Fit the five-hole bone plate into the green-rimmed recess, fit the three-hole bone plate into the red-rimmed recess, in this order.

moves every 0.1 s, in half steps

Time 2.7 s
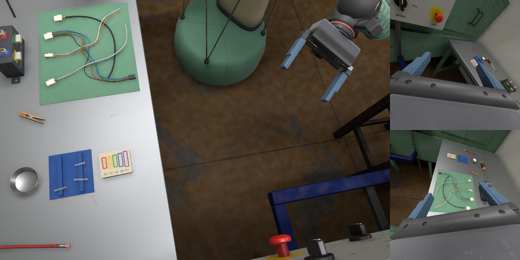C569 R430641433509546412414459470110e397708562 L564646333444527422418467547110e673708436

R500498502 L500496502
L487500498502498500500
L467508490504494497500
L445516480505490495500e466498431
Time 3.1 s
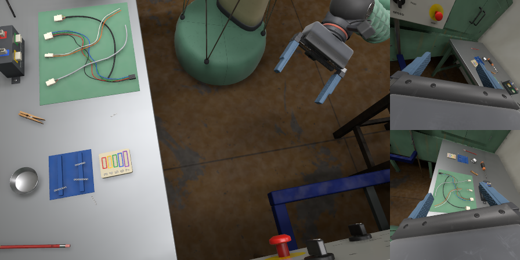C569 R430641433508546412414459470110e397708562 L559648331447530421416467544110e671708432

L428522473507486495460e450496410
R499498504 L412524468509482492460e440488391
L410524467511482492460e433482389
L408524467511482492460e433474387
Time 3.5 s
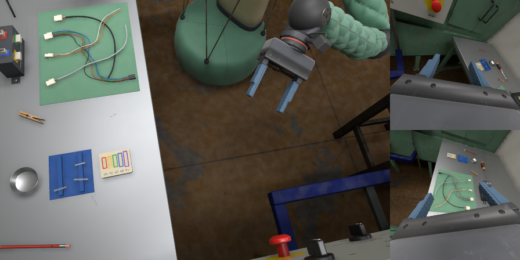C569 R430641433509546412414459470110e397707562 L540654323459538417410469530070e659706411

R501496504 L415524472509484494460e439464396
L419524473509484494460e429474408
R503496504 L419524471509486492473e409492420
L417524471511486492500e393506433
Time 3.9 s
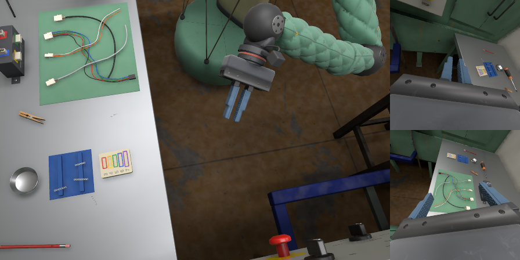C569 R430641433508546412414459470110e396708562 L522661316472545415405473517014e644701392

L415526470511484494500e379514442
L410526469511482494500e368518450
L404528468511482492500e361520458
L404526468509482492500e361514466
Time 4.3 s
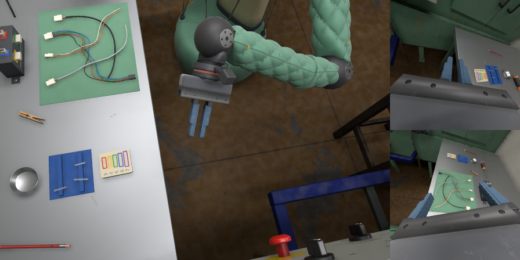C569 R430641433508546412414459470110e397707562 L502667308486553417403478502014e617704381

L404526470509482494500e362512474
L406526469511484494500e365506477
L406526467511484492500e366498481
L408526469511482492500e371492486
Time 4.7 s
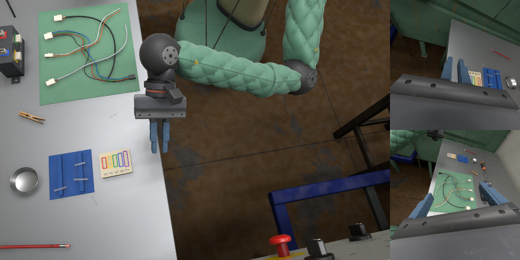C569 R430641433508546412414459470110e396708562 L482674300500560420402484487014e589705375

L406526469511482494500e370486493
L406528469509482494500e373482496
L406526469509482492500e373476498
L408528469511482492500
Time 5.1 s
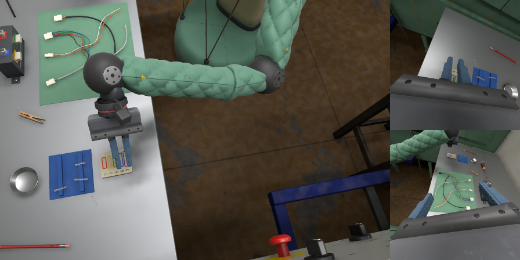C569 R430641434509546412414459470110e396707562 L461680293515566426404491473014e562701374

R500496502 L408528467511482494500
L408528469511484494500
L422522475509486494500
L441516481506490497500
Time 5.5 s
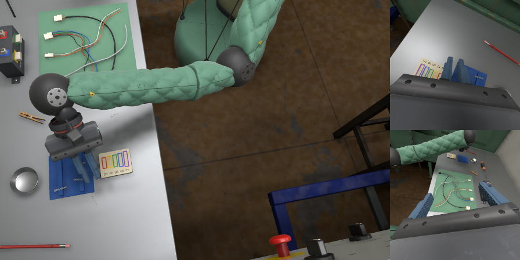C569 R429641434509546412414459470110e396707562 L443686287527570434408499461014e537692374

L462512485504492499500
L480508492502496500500
L491502498
hold
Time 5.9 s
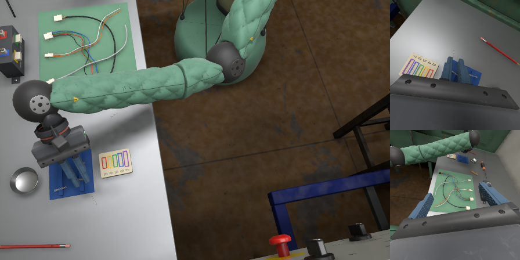C569 R430641434509546412414459470110e396707562 L438688285530570435409500458014e529688375

L504498499
hold
L502498500
hold
R502498502 Le493486493
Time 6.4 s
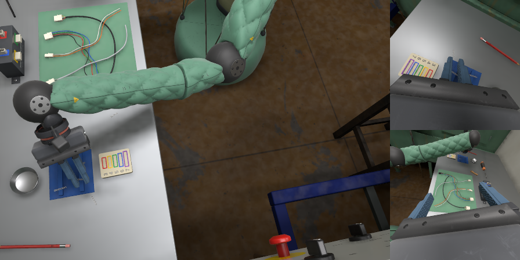C569 R430641434509546412414459470110e396707562 L438688285529570435409500458014e529688375

Le510470476
Le519458464
Le521450459
Le517448462
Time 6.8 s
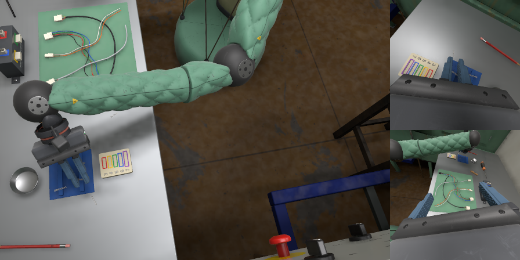C569 R430641434509546412414459470110e396707562 L438688285530570435409500458014e535680368

Le515446464
Le513442465
Le508440468
Le505442473
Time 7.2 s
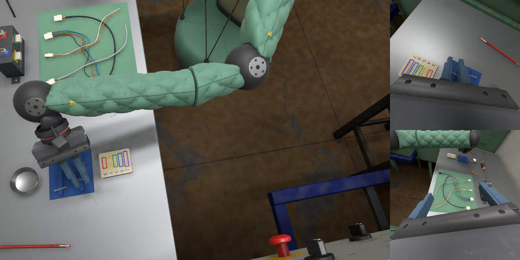C569 R430641434509546412414459470110e396707562 L438688285530570435409500458014e541668360

Le501442475
Le499436476
Le498438480
Le493440483
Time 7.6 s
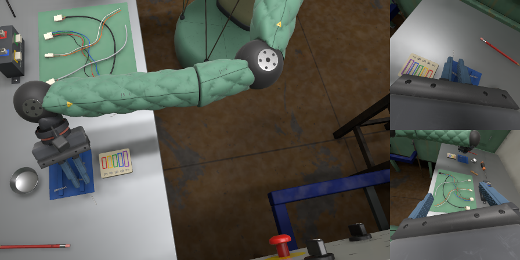C569 R430641434509546412414459470110e396707562 L438688285530570435409500458014e545655353

Le489438486
Le487438488
Le484440491
Le480440494
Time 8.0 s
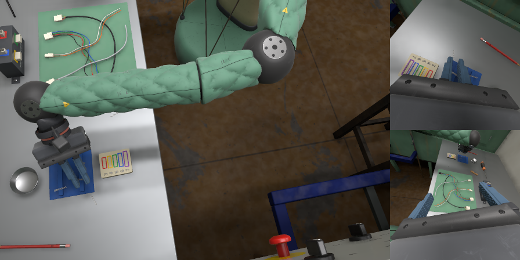C569 R430641434509546412414459470110e396707562 L438688285530570435409500458014e545641350

Le479454498
hold
hold
hold
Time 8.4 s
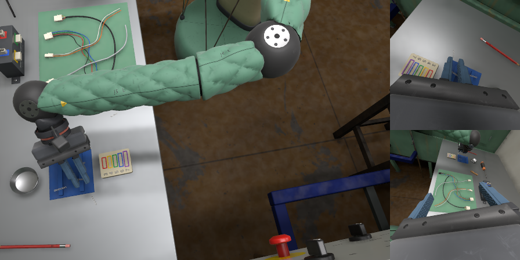C569 R430641434509546412414459470110e396707562 L438688285530570435409500458014e545634349

hold
L508502490500500500497
L514508479
L520514468
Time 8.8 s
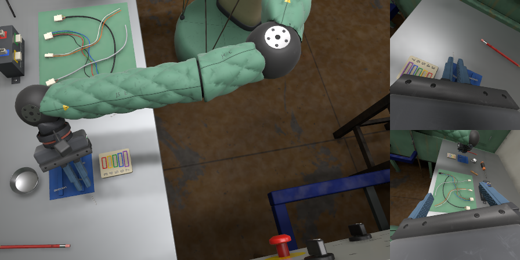C569 R430641434509546412414459470110e396707562 L440689283530570436409500458011e546635349

L523518463502500500500
L522520465
L515520475
L510518488
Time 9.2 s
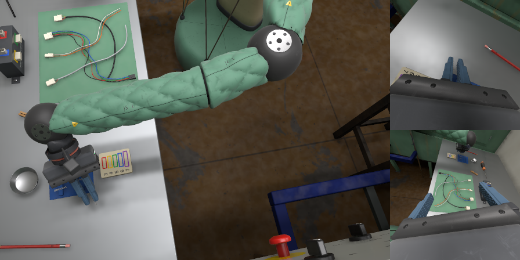C569 R430641434509546412414459470110e396707562 L443694275530571436409501458011e547637349

L504514499
L501510504
L501506504
L500506502
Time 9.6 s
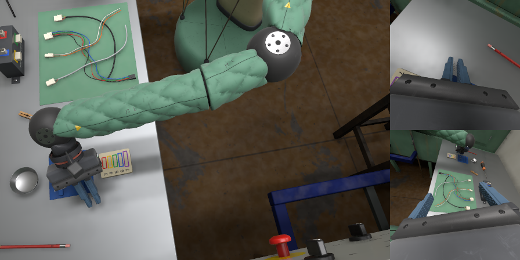C569 R430641434509546412414459470110e396707562 L444697275530571436409500458011e547638349

L500504502
hold
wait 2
L500500502500500500496
hold
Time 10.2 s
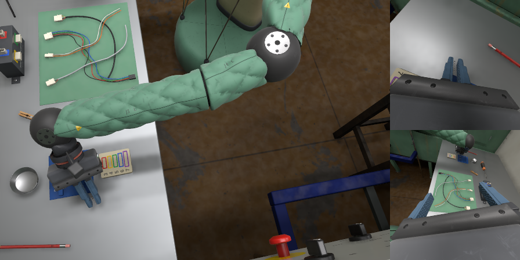C569 R430641434509546412414459470110e396707562 L444698275530571436409500458010e547639349

hold
hold
hold
hold
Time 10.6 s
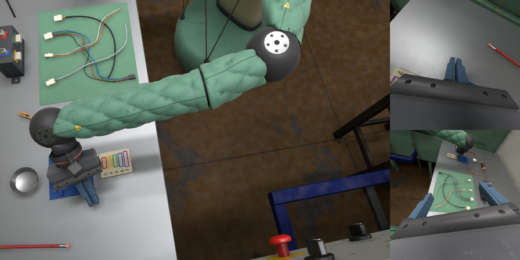C569 R430641434509546412414459470110e397707562 L444698275530571436409500458003e547639349

hold
L509502504500504500500
L516502507500510500500
L522504510502516502500
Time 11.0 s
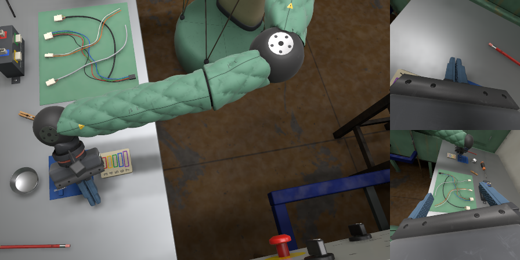C569 R430641434509546412414459470110e396707562 L445698275528570435408500461003e550639348

L527504511502522502500
L535504512502526500500e559494488
L540504515502530500500e565494487
L544504516502534500500
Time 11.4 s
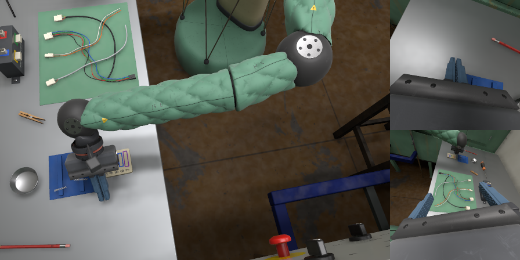C569 R430641434509546412414459470110e396707562 L451698278514571431402499480003e565636345

L544504518502534500500
L544504518502534500500
L544504518500536500500
L542504518500536500500
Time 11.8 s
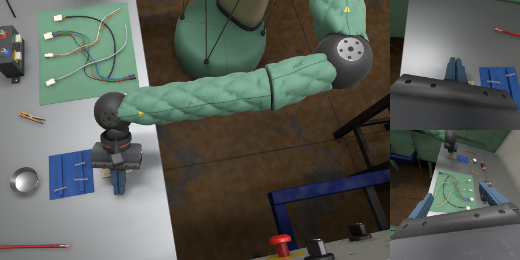C569 R430641434509546412414459470110e396708562 L459698282495570429400499506003e585635344

L543504522502536500500
L540504527504536497500
L538504529502536498500
L535504534502534500500
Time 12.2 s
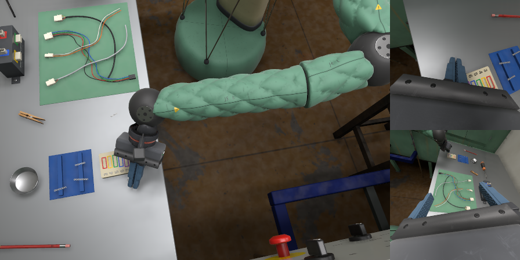C569 R430641434509546412414459470110e396708562 L468698286477570433405500532003e603633345

L532502541502534498500
L528504552505534495500
L521502557506532497500
L512502559506532497500e530488506
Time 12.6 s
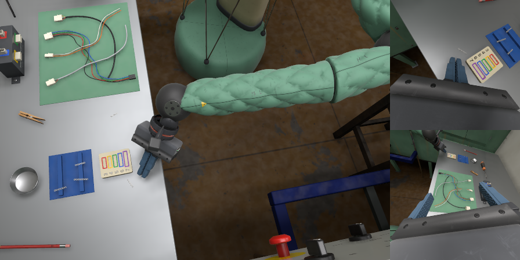C569 R430641433509546412414459470110e396708562 L473698295460569439416500554003e617632348

L503502558506532497500
R498498502 L497502560506534497500
L493502560506534497500
L491502559506534497500
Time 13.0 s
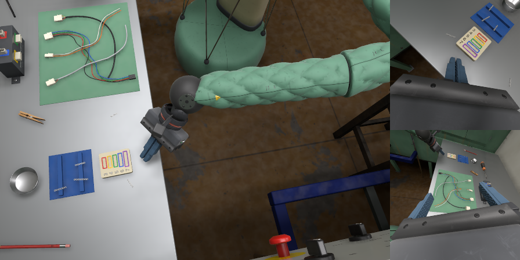C569 R430641433509546412414459470110e396707562 L473698305448570451431500573003e623629349

L489502559504534497500
L487502560502534500500
L487502560500534500500
L489502559502534500500
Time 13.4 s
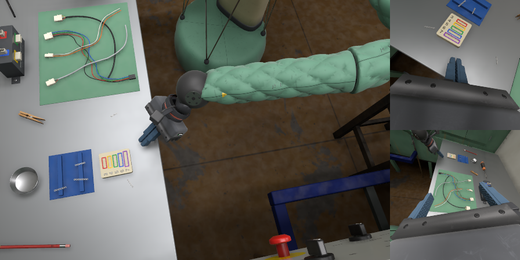C569 R430641434509546412414459470110e396708562 L471698316438570464451501587002e626628350

L492502561504534499500
L497502556504532499500
L502502551504528497500
L506502542504522497500
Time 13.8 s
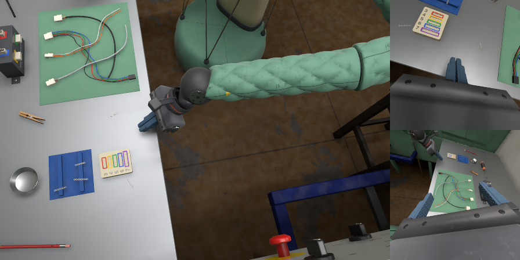C569 R430641433509546412414459470110e396707562 L469698326432570478470501596002e628626351

L509502535504516497500
L509502525504510497500
L509502517
hold
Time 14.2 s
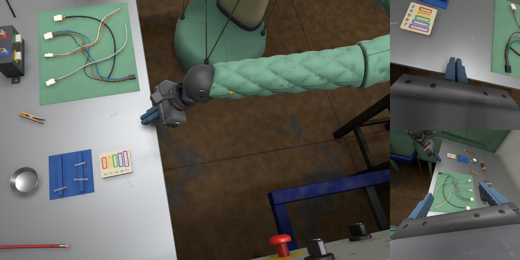C569 R430641434509546412414459470110e396707562 L471698331431570485478500598004e630625351

L503502506
hold
hold
hold
L503496504500498498510
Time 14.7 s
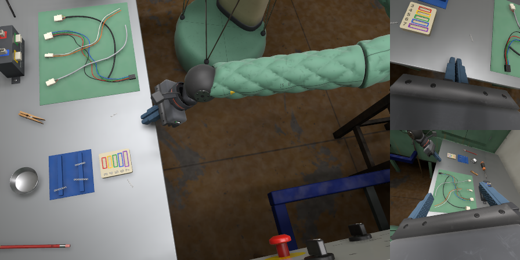C569 R430641433509546412414459470110e396707562 L471698331430570485478500598003e631626352

L502488502500494498500
L499472494502486498500
L495462487502478500500
L495470483500472500500e478498492
